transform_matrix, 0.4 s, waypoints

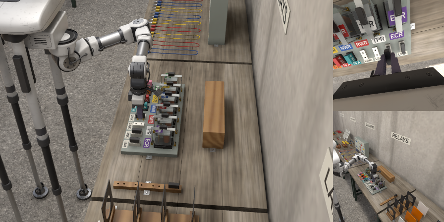R 593 -181 147, 0 -1 -100, 1 -100 1, 14. Base. Camera 854 -1577 1312, -8 77 -63, 100 10 -1
matrix: 1.000 0.008 -0.004 0.593 0.008 -1.000 -0.006 -0.181 -0.004 0.006 -1.000 0.147; gripper: 0.014
base: 0.000 0.000 0.000

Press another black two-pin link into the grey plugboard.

matrix: 1.000 0.008 -0.009 0.571 0.008 -1.000 -0.003 -0.121 -0.009 0.002 -1.000 0.098; gripper: 0.000
